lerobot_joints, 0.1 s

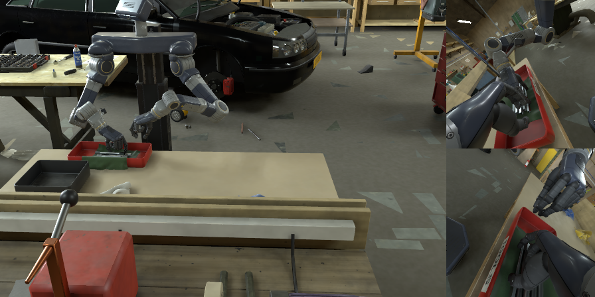R joints 44 33 -65 100 60 -88 -48, 414 -77 842, 0 0 -100, 13 99 0, 32, tips 16 11 124, 24 82 126, 6 34 78, -10 40 66, -22 39 60. L joints 51 48 -75 107 83 -74 -41, 396 41 920, 2 -21 -98, -9 97 -21, 23, tips 15 -28 124, 24 -66 125, 6 -66 125, -10 -40 66, -21 -39 59. Torso joints 560. Base. Camera 2276 541 1744, -90 -5 -43, -5 100 -1
{"right_j1.pos": 44.5, "right_j2.pos": 32.8, "right_j3.pos": -64.5, "right_j4.pos": 99.7, "right_j5.pos": 60.4, "right_j6.pos": -87.9, "right_j7.pos": -48.4, "right_grip.pos": 34, "right_thumb_x.pos": 16.1, "right_thumb_y.pos": 10.8, "right_thumb_z.pos": 124.3, "right_index_x.pos": 23.5, "right_index_y.pos": 82.3, "right_index_z.pos": 125.5, "right_middle_x.pos": 5.7, "right_middle_y.pos": 34.0, "right_middle_z.pos": 77.8, "right_ring_x.pos": -9.6, "right_ring_y.pos": 40.2, "right_ring_z.pos": 66.5, "right_little_x.pos": -21.6, "right_little_y.pos": 39.5, "right_little_z.pos": 59.7, "left_j1.pos": 51.0, "left_j2.pos": 47.9, "left_j3.pos": -75.5, "left_j4.pos": 106.9, "left_j5.pos": 82.8, "left_j6.pos": -73.9, "left_j7.pos": -40.7, "left_grip.pos": 24, "left_thumb_x.pos": 15.2, "left_thumb_y.pos": -27.7, "left_thumb_z.pos": 124.1, "left_index_x.pos": 23.8, "left_index_y.pos": -66.1, "left_index_z.pos": 125.4, "left_middle_x.pos": 6.3, "left_middle_y.pos": -66.3, "left_middle_z.pos": 124.9, "left_ring_x.pos": -9.9, "left_ring_y.pos": -40.2, "left_ring_z.pos": 65.8, "left_little_x.pos": -21.0, "left_little_y.pos": -39.3, "left_little_z.pos": 59.3, "t1.pos": 559.7, "forward.pos": 0.0, "left.pos": 0.0, "turn_left.pos": 0.0}

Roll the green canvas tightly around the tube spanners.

{"right_j1.pos": 43.8, "right_j2.pos": 33.3, "right_j3.pos": -64.1, "right_j4.pos": 98.8, "right_j5.pos": 60.7, "right_j6.pos": -87.6, "right_j7.pos": -48.6, "right_grip.pos": 33, "right_thumb_x.pos": 15.8, "right_thumb_y.pos": 11.1, "right_thumb_z.pos": 124.3, "right_index_x.pos": 23.4, "right_index_y.pos": 82.3, "right_index_z.pos": 125.5, "right_middle_x.pos": 5.7, "right_middle_y.pos": 33.9, "right_middle_z.pos": 77.7, "right_ring_x.pos": -9.6, "right_ring_y.pos": 40.1, "right_ring_z.pos": 66.5, "right_little_x.pos": -21.4, "right_little_y.pos": 39.5, "right_little_z.pos": 59.7, "left_j1.pos": 51.0, "left_j2.pos": 47.9, "left_j3.pos": -75.5, "left_j4.pos": 106.8, "left_j5.pos": 82.9, "left_j6.pos": -73.9, "left_j7.pos": -40.8, "left_grip.pos": 24, "left_thumb_x.pos": 15.2, "left_thumb_y.pos": -27.9, "left_thumb_z.pos": 124.1, "left_index_x.pos": 23.8, "left_index_y.pos": -66.2, "left_index_z.pos": 125.4, "left_middle_x.pos": 6.3, "left_middle_y.pos": -66.4, "left_middle_z.pos": 124.8, "left_ring_x.pos": -9.9, "left_ring_y.pos": -40.2, "left_ring_z.pos": 65.9, "left_little_x.pos": -21.3, "left_little_y.pos": -39.5, "left_little_z.pos": 58.5, "t1.pos": 559.7, "forward.pos": 0.0, "left.pos": 0.0, "turn_left.pos": 0.0}
